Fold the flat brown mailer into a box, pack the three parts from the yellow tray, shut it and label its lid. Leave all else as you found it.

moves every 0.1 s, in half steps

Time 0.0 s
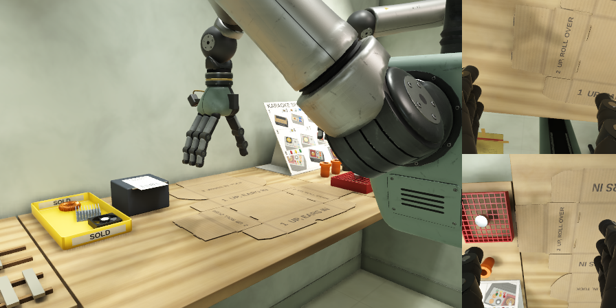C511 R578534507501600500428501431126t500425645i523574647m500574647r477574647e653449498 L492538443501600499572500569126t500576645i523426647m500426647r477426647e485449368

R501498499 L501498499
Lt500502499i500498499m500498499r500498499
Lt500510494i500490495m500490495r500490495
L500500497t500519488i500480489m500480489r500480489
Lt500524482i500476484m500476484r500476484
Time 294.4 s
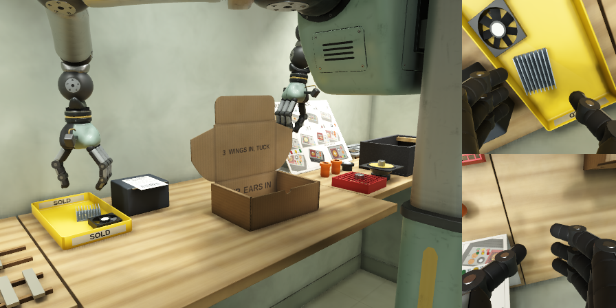C511 R548534544487599491421485440027t500476645i523521646m500521646r477522647e628439550 L407559461500600500401500483069t500544645i523457647m500457647r477457647e434459397

L511512503500420500500e502514509
L508508503500452500500e502512509
L506502500500482500500e503504506
hold
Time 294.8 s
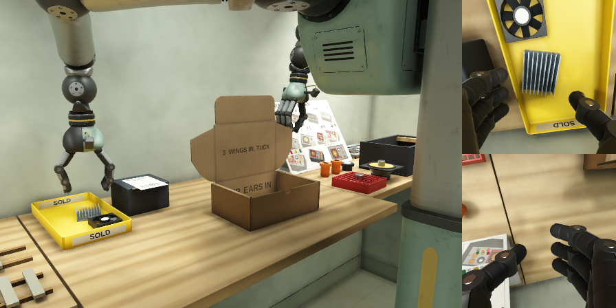C511 R548534544487599491421484440027t500476645i523521646m500521646r477522647e628438550 L409561461500600500411500454069t500544645i523457647m500457647r477457647e434461397

hold
L497492497500536500500t500502500i500498500m500498500r500498500
L496486496500572500500t500506500i500495500m500495500r500495500
L496486496500584500500i500494500m500494500r500495500
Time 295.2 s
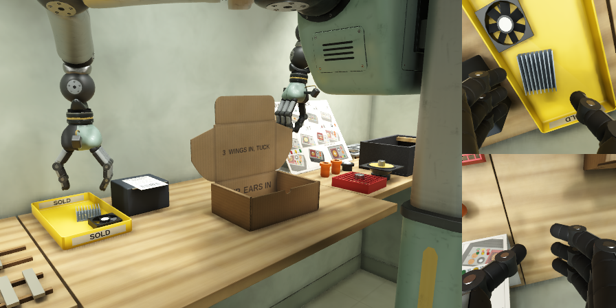C511 R548534544487599491421485440027t500476645i523521646m500521646r477522647e628439550 L408560461500600500402500479072t500545645i523456647m500456647r477455647e434459397

L496488496500584500500i500496500m500496500
L493492495500584500500
L493494495500584500500e498484510
L495500494500584500500e498484510
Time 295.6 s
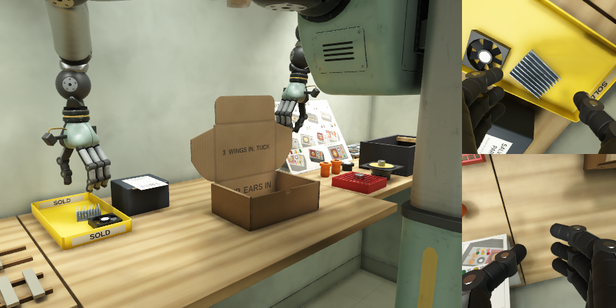C511 R548534544487599491421485440027t500476645i523521646m500521646r477522647e628439550 L406558460501600500409501541080t500549645i523452647m500452647r477452647e434456398

L493502495500584503500e500490508
L492510494500584503500e501490513
L492514494500578500500e501494516
L495508494500550500500
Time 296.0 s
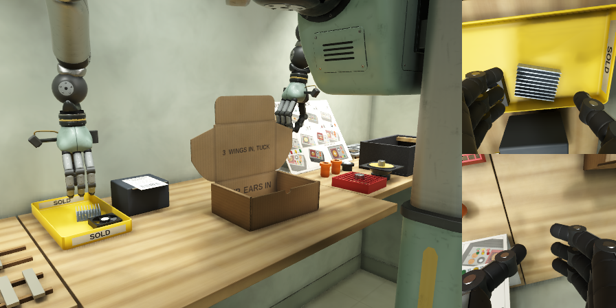C511 R548534544487599491421485440027t500476645i523521646m500521646r477522647e628439550 L404561459500600500453500588080t500550645i523452647m500452647r477452647e434454399

L500502497500518500500
hold
hold
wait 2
L504492499500466500500t500496500i500503500m500503500r500503500
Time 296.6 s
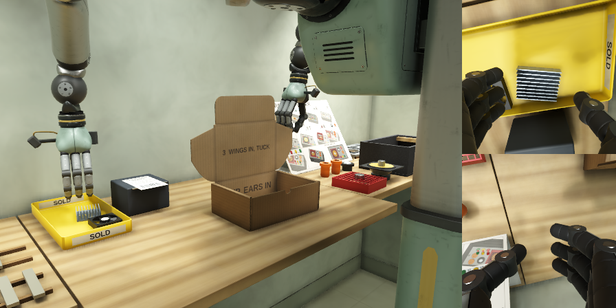C511 R548534544487599491421485440027t500476645i523521646m500521646r477522647e628439550 L404561459500600500456500590080t500550645i523452647m500452647r477452647e434454399

L507486502500430500500t500495500i500505500m500505500r500505500
L510486502500416500500
L510490502500416500500i500501500m500501500r500501500
L508492500500414500500t500487499i500506500m500506500r500506500
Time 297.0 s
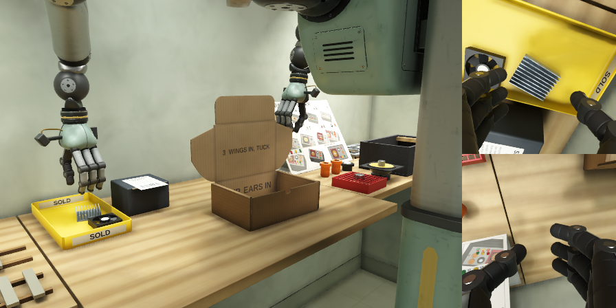C511 R548534544487599491421485440027t500476645i523521646m500521646r477522647e628439550 L405559459500600500419500558072t500546645i523456647m500456647r477456647e434456398

L510494502500416500500t500501500i500501500m500501500r500501500
L511500503500416500500t500497500i500503500m500503500r500503500
L511504503501414499500t500504500i500499500m500499500r500499500e498510507
L511510503501416499500
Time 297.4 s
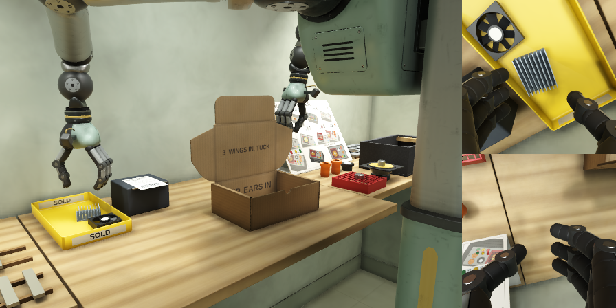C511 R548534544487599491421485440027t500476645i523521646m500521646r477522647e628439550 L407559460500600500400500491066t500542645i523459647m500459647r477459647e434459397

L511512503500422500500
L508510500500450500500
hold
hold
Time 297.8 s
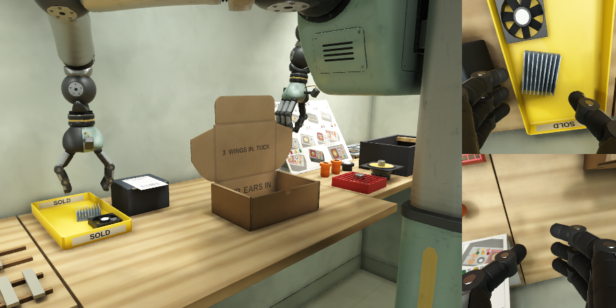C511 R548534544487599491421485440027t500476645i523521646m500521646r477522647e628439550 L409561461500600500411500454068t500544645i523458647m500458647r477458647e434461397

hold
L500492497500536500500t500504500i500496500m500496500r500496500
L496486496499570501500t500506500i500494500m500494500r500493500
L494486497500584503500t500506500m500494500r500494500
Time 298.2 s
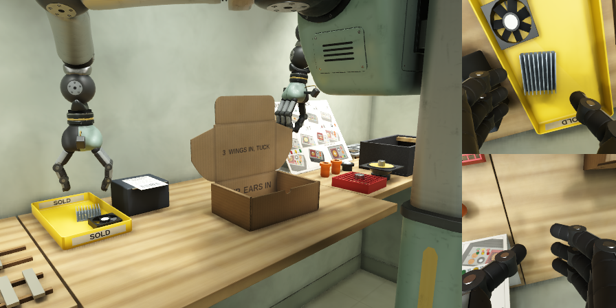C511 R548534544487599491421485440027t500476645i523521646m500521646r477522647e628439550 L408560460500600500402500478073t500546645i523455647m500455647r477455647e434460397

L494488497500584500500
L495492494500584500500e500480508
L494494497500584500500
L493498495500584500500i500499500
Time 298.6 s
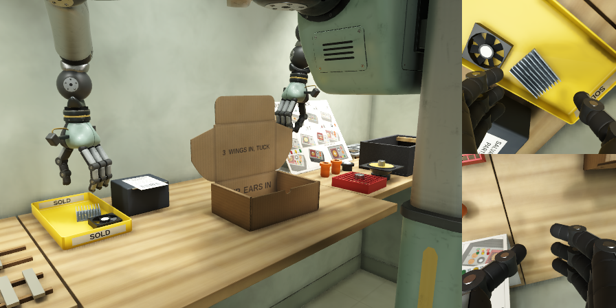C511 R548534544487599491421485440027t500476645i523521646m500521646r477522647e627438550 L406558460500600500408500540080t500550645i523452647m500452647r477452647e434456398

L492504494499584501500
L492510494500584503500
L490512495501580501500
L495508494500550500500
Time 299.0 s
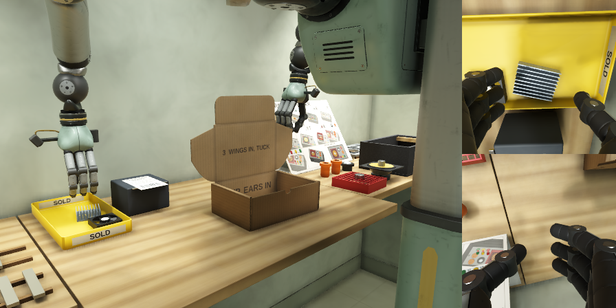C511 R548534544487599491421485440027t500476645i523521646m500521646r477522647e627438550 L404561459500600500448500586081t500550645i523452647m500452647r477452647e434455399

hold
L501498499500502500500
hold
hold
L506494500500464500500t500498500i500501500m500501500r500501500
